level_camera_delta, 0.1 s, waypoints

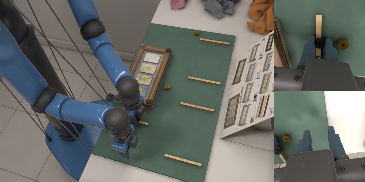R -146 983 429, 0 100 0, -33 0 -94, 34. L -124 1039 585, 0 100 0, -48 0 -88, 20. Base. Camera 1074, -9 82 57, 99 11 0

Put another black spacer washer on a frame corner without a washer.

R500500500500500500500 L500494501500501500480
